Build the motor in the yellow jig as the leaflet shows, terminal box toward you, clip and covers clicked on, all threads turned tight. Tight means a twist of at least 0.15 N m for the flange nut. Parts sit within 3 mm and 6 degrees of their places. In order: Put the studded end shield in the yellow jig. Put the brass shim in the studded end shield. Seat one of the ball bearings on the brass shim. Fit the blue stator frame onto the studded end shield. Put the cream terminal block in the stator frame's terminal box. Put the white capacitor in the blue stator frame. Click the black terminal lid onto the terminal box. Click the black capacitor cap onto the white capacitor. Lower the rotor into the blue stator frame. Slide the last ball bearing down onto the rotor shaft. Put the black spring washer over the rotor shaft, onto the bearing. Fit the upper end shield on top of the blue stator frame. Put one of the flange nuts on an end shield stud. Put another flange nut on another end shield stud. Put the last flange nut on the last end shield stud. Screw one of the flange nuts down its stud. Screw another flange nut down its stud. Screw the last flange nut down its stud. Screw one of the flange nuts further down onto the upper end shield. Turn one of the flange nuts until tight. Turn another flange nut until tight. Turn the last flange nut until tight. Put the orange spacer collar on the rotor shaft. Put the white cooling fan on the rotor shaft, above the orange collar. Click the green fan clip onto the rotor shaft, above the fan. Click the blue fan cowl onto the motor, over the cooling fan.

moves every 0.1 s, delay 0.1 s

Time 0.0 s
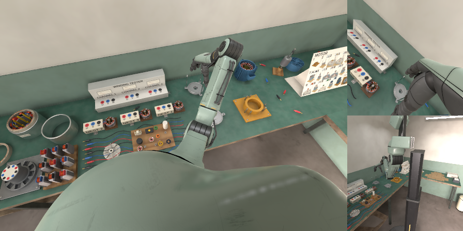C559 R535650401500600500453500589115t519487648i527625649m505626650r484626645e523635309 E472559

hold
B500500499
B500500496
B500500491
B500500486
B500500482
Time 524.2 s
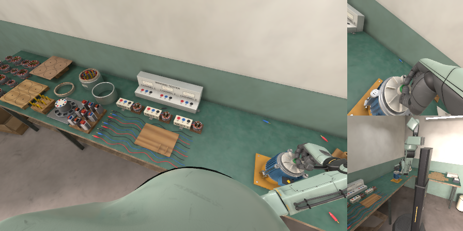C554 R643677311498600503535498594000t523545625i525569629m508553588r487549578e560648258 E519554

R499515500m500500498
R499518500r500500499
hold
hold
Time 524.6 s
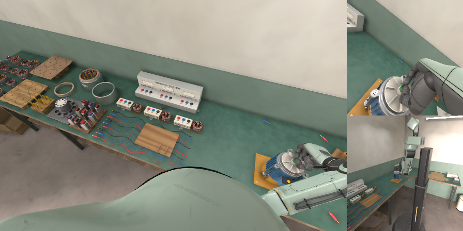C554 R644677312498600503535498594000t523546624i525569629m508553585r487549576e561648259 E519554

hold
R499521500
R499524500
hold
hold
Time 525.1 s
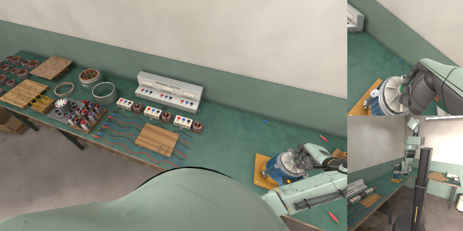C554 R644678312499600503535498594000t523546624i525570628m508553585r487549576e561648259 E519554

hold
R499514499t500498504i500499501
R499503499t500493505i499504502m500500502r500500502
R502489499t499487504i498511502m500500503r500500503
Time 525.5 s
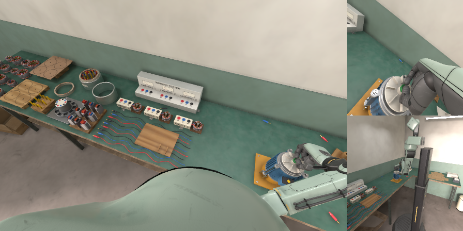C554 R644677311498600503535498594000t523546624i525570628m508553585r487549576e561648259 E519554

R505476498t499485505i498513502r500500504
R506472497t500489503i499509500m500500502r500500502
R504477497t500495501m500500502
R503488499
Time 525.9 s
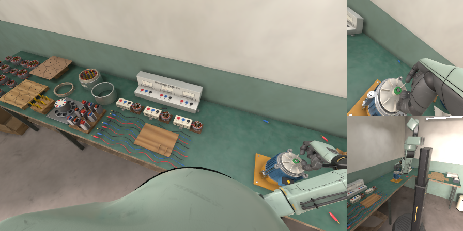C554 R644669310497600502535499594016t522531629i523582631m508552588r487549580e563645258 E519554

R502497500t500500499
hold
hold
E499500
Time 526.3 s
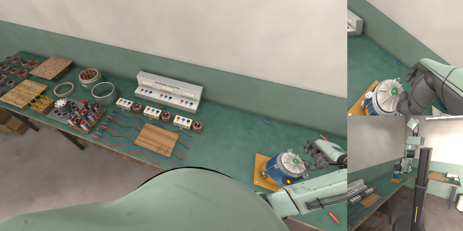C554 R645666310497600502535499594018t522530629i523583630m508552590r487549580e565644258 E519554

R499500500 E486500
E461500
E430500
E399500
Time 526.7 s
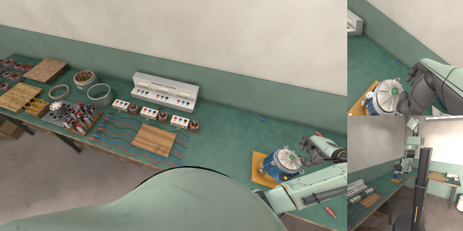C554 R640666318497600502530499596018t522530629i523583630m508552590r487549580e563644262 E516554

E374500
E356500
E347500
E349500
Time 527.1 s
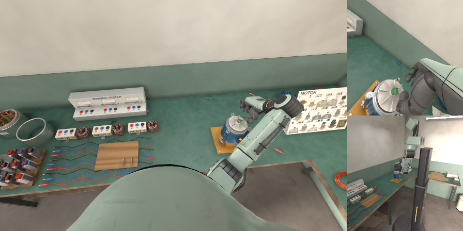C554 R582666375497600500480499598018t522530629i523583630m508552590r487549580e540644289 E487554

E360500
E380500
E408500
E441500
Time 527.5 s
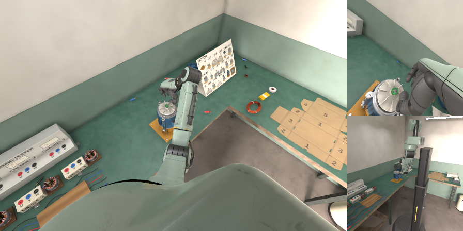C554 R482666396497600498427499568018t522530629i523583630m508552590r487549580e499644302 E452554

hold
hold
hold
hold
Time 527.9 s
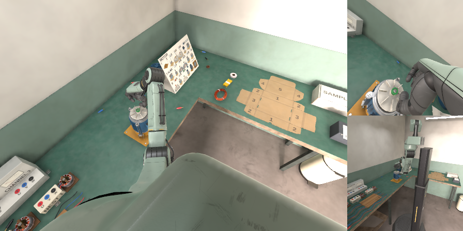C554 R449666389498600497414499552018t522530629i523583630m508552590r487549580e484644300 E440554

hold
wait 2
B500500498
B500500495
B500500489
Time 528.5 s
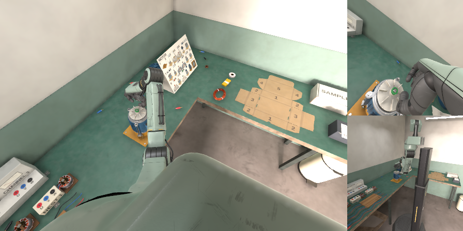C554 R448666389498600497414499551018t522530629i523583630m508552590r487549580e484644300 E440554

B500500484
B500500479
R501500500 B500500474
B500500469
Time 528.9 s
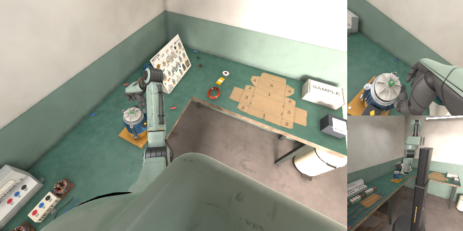C554 R448666389498600498414499551018t522530629i523583630m508552590r487549580e483644300 E440554

B500500465
B500500461
R501500500 B500500457
B500500453
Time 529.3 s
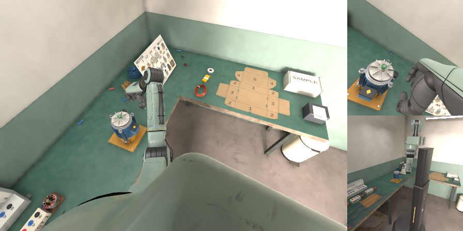C554 R449666389498600497414499551018t522530629i523583630m508552590r487549580e483644300 E440554

B500500449
B500500445
B500500443
B500500440
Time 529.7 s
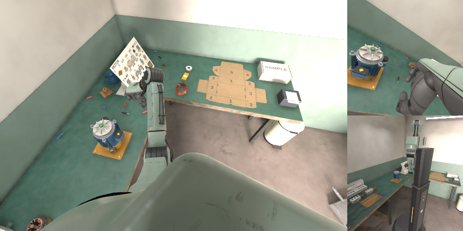C554 R449666389498600497414499551018t522530629i523583630m508552590r487549580e483644300 E440554

B500500438
B500500435
B500500434
R501500500 B500500432
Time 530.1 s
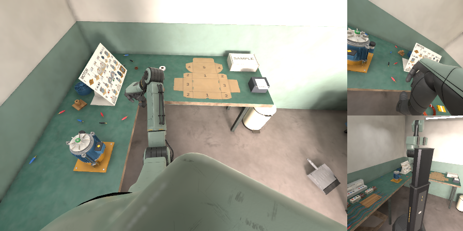C554 R449666389498600497414499551018t522530629i523583630m508552590r487549580e482644300 E440554

B500500431
B500500430
R500499500 B500500431
B500500430
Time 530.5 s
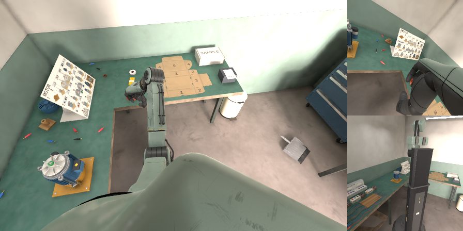C554 R449666389498600497414499551018t522530629i523583630m508552590r487549580e482644300 E440554

B500500430
B500500431
B500500433
B500500434
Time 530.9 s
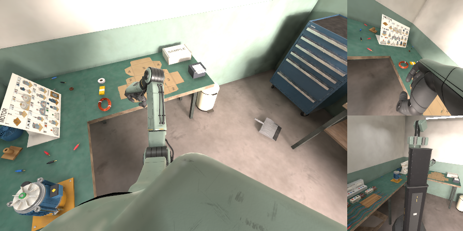C554 R449666389497600497414499551018t522530629i523583630m508552590r487549580e483644300 E440554

B500500436
B500500438
B500500441
B500500444
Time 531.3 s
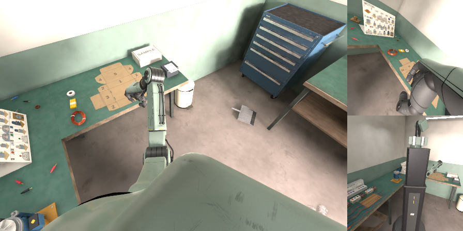C554 R449666389497600497414499551018t522530629i523583630m508552590r487549580e483644300 E440554

B500500447
R499500499 B500500450
B500500454
B500500458
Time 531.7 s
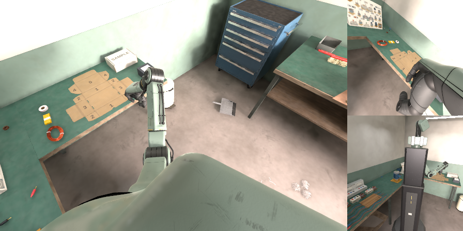C554 R449666389497600497414499551018t522530629i523583630m508552590r487549580e483644300 E440554

B500500462
B500500466
R499500500 B500500470
B500500475
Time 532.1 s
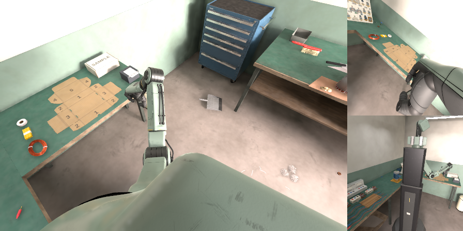C554 R449666389497600497414499551018t522530629i523583630m508552590r487549580e483644300 E440554

B500500481
B500500486
R499500499 B500500490
hold
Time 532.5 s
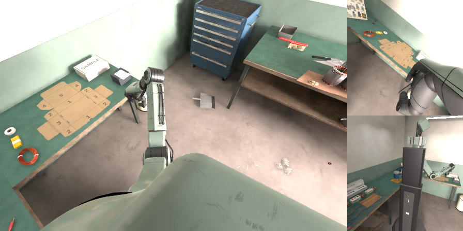C554 R449666389497600497414499551018t522530629i523583630m508552590r487549580e484644300 E440554

hold
hold
hold
B504500500
B510500500
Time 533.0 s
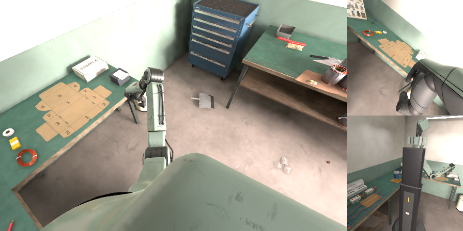C554 R449666389498600498414499551018t522530629i523583630m508552590r487549580e484644300 E440554

B517500501
B522500501
B528500502
B534500502
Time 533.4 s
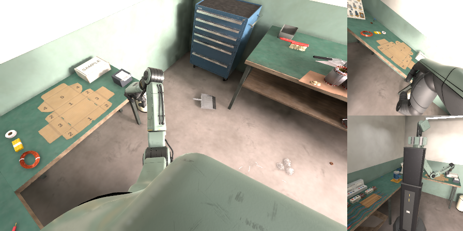C554 R449666389497600498414499551018t522530629i523583630m508552590r487549580e485644299 E440554

B539500503
B543500503
B548500503
B552500503
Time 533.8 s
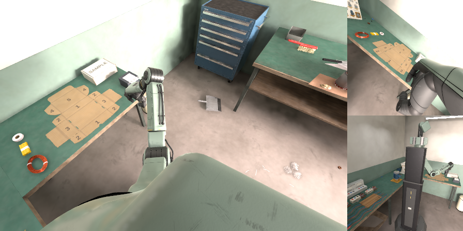C554 R448666389497600498414499551018t522530629i523583630m508552590r487549580e486644299 E440554

B555500504
B558500504
B561500504
B563500504
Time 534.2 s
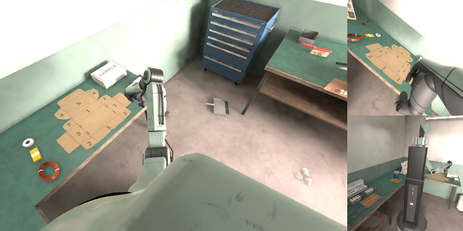C554 R448666389497600498414499551018t522530629i523583630m508552590r487549580e487644299 E440554

B564500504
B564500504
B564500504
B564501504
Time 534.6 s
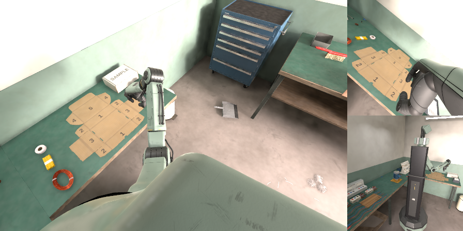C554 R449666388498600497414499551018t522530629i523583630m508552590r487549580e488644298 E440554

B563501504
B561500502
B558500501
B555500503
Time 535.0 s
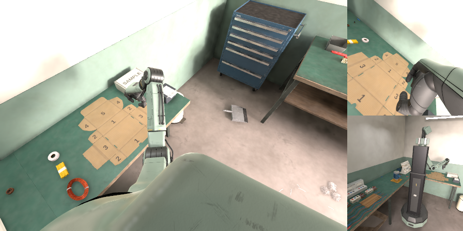C554 R449667388498600497414499551018t522530629i523583630m508552590r487549580e488644298 E440554

B552500504
B548500503
B544500503
B539500503
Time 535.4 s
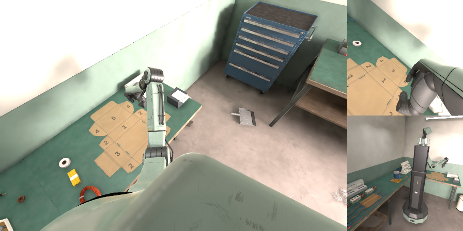C554 R449667388498600497414499551018t522530629i523583630m508552590r487549580e487644299 E440554

B534500503
B528500502
B522500501
B516500501
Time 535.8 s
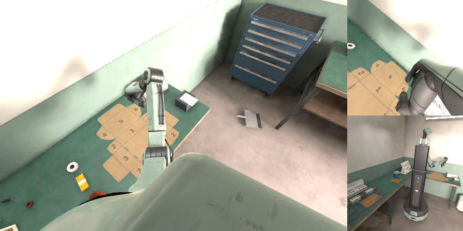C554 R449667388498600497414499551018t522530629i523583630m508552590r487549580e486644299 E440554

B511500500
hold
B501500503
B499500508
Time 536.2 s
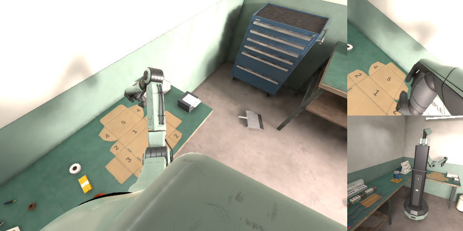C554 R449667388498600497414499551018t522530629i523583630m508552590r487549580e485644300 E440554

B500500515
B500500522
R498500500 B500500529
B500500534
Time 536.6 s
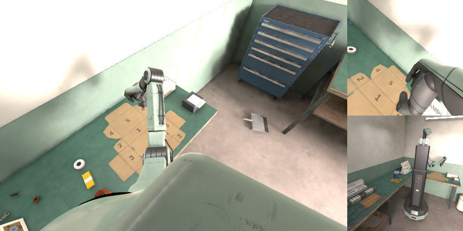C554 R449666388497600497414499551018t522530629i523583630m508552590r487549580e485644300 E440554

B500500540
R500500499 B500500545
R499500499 B500500550
B500500554
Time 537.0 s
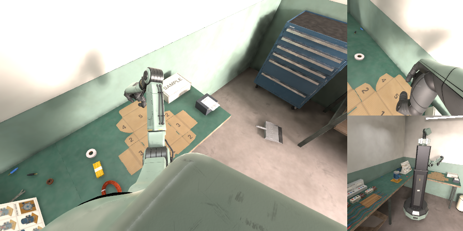C554 R448666388497600497414499551018t522530629i523583630m508552590r487549580e485644301 E440554

B500500558
B500500561
B500500564
B500500566
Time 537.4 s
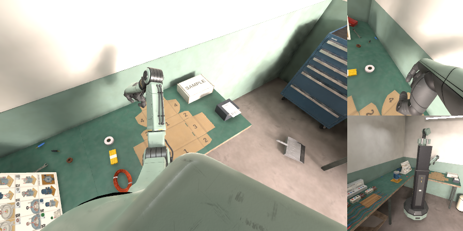C554 R448666388498600497414499551018t522530629i523583630m508552590r487549580e486644300 E440554

R499500500 B500500567
B500500568
B500500568
B500500568
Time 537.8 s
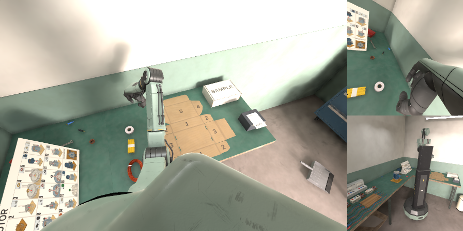C554 R448666388498600497414499551018t522530629i523583630m508552590r487549580e486644301 E440554

B500500566
B500500564
B500500562
B500500559
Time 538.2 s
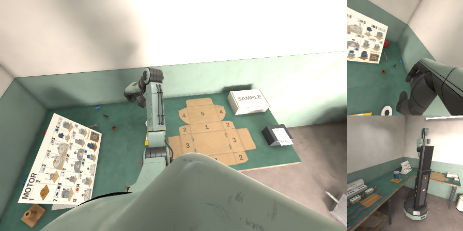C554 R448666388498600497414499551018t522530629i523583630m508552590r487549580e486644301 E440554

B500500556
B501500551
B501500546
R501500500 B500500541
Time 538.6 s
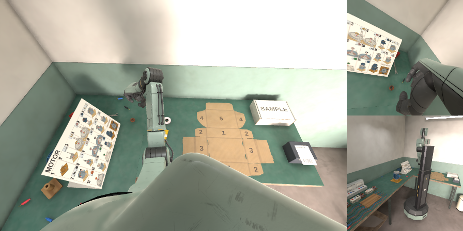C554 R448666388498600498414499551018t522530629i523583630m508552590r487549580e485644301 E440554

B499500536
B500500530
B500500523
B500500517
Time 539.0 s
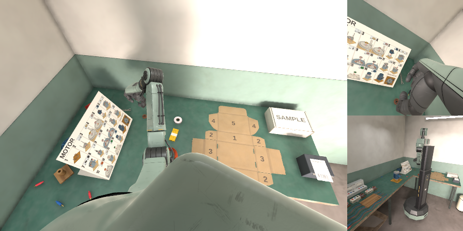C554 R448666388498600498414499551018t522530629i523583630m508552590r487549580e485644300 E440554

R501500501 B500500511
hold
hold
hold
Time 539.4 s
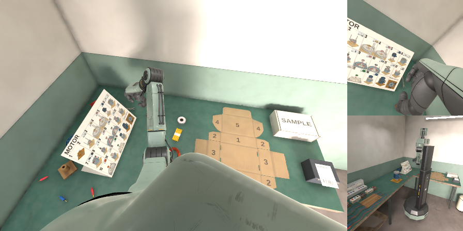C554 R449666389498600497414499551018t522530629i523583630m508552590r487549580e484644300 E440554

B500500500 E507500
E527500
E558500
E591500
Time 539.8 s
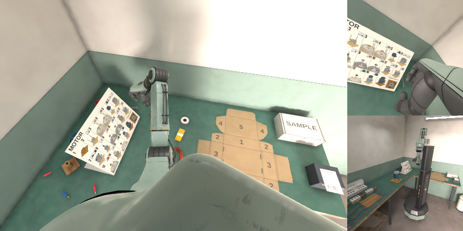C554 R458666391497600498418499557018t522530629i523583630m508552590r487549580e489644301 E443554

E619500
E639500
E648500
E647500
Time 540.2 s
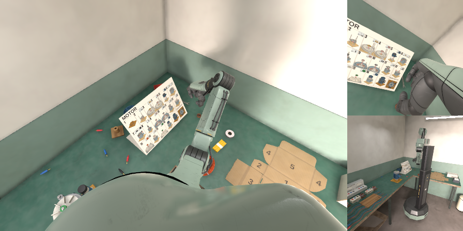C554 R543666391497600499456499590018t522530629i523583630m508552590r487549580e524644297 E473554

E634500
E611500
E579500
E545500
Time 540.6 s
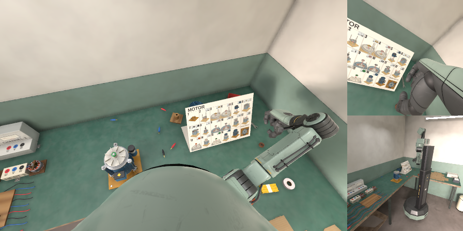C554 R622666343497600501511499599018t522530629i523583630m508552590r487549580e556644274 E505554

hold
hold
hold
hold
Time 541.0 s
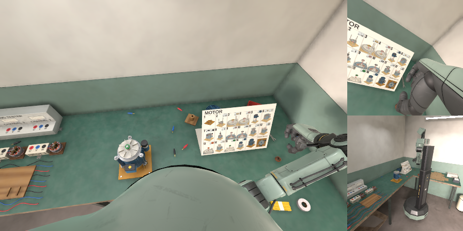C554 R633666329497600502522499598018t522530629i523583630m508552590r487549580e560644267 E511554

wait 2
Ri500500501
Rt501496506i500506509m499500507
Rt500483517i501521518m498505529
Rt498468519i503534517m498533552
Rt498464511i504532508m501561549
Ri505517501m504559529
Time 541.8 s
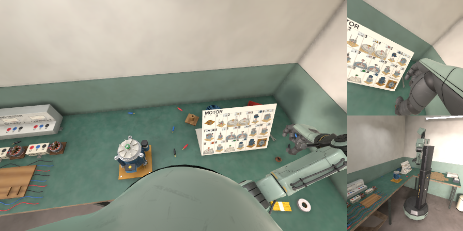C554 R633666329497600502522499598050t522513645i524607648m506557621r487549580e560644267 E512554

Rt499489499i504506500m501537507
Rt499495499i504502500m500521500
Ri502501500
R499499501t499506501i501496501m500496500
